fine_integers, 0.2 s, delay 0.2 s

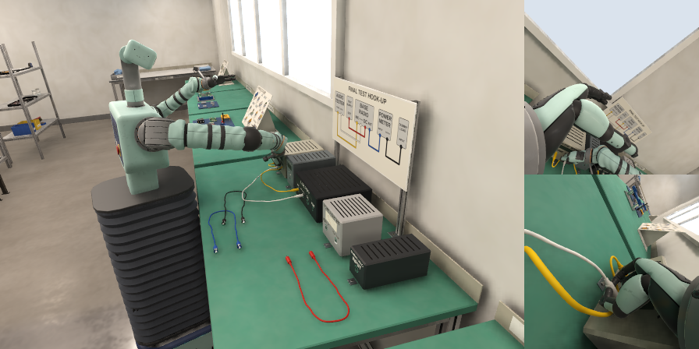R 597 -54 887, 24 -4 -97, 20 98 0, 0, tips 17 32 89, 15 50 91, 5 37 54. L 465 196 1312, -2 -98 18, -100 2 3, 81, tips 13 10 103, 18 -89 104, 3 -89 105. Base. Camera -135 -1375 1553, 40 82 -42, 88 -46 -7
59686,-5426,88662,2894,28849,-299,0,1733,3220,8882,1519,5001,9069,531,3729,5360,46482,19608,131221,10786,-10645,12516,8060,1269,1026,10333,1784,-8897,10428,342,-8946,10526,0,0,0

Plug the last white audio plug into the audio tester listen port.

60650,-5915,88824,2986,28840,-303,53,1696,4706,7918,1916,3400,8069,530,3727,5348,46695,19535,131157,10798,-10655,12512,8060,1267,1024,10334,1784,-8896,10429,342,-8944,10527,22,-5,-3
